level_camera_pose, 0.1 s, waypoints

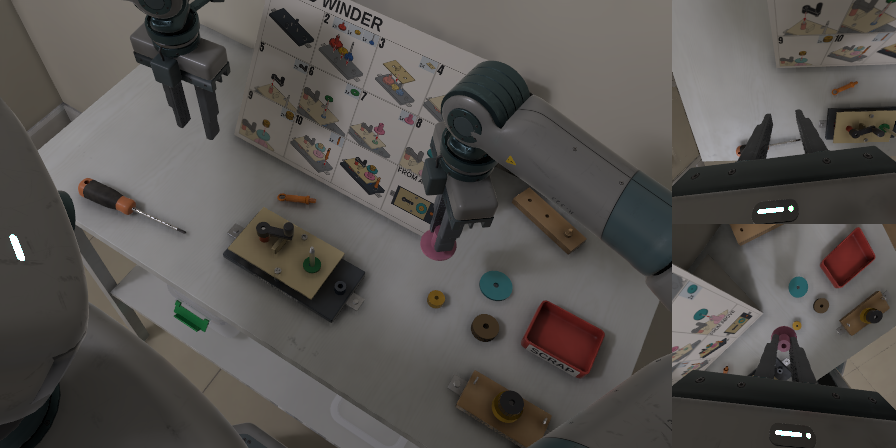R 167 707 429, 1 100 0, 12 0 -99, 20. L -201 721 637, 0 100 -1, 90 0 -44, 44. Base. Camera 850, 2 85 53, 100 -3 0
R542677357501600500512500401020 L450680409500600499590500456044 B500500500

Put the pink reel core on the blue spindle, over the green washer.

R528675358500600500512500401000 L450680409500600500589500455044
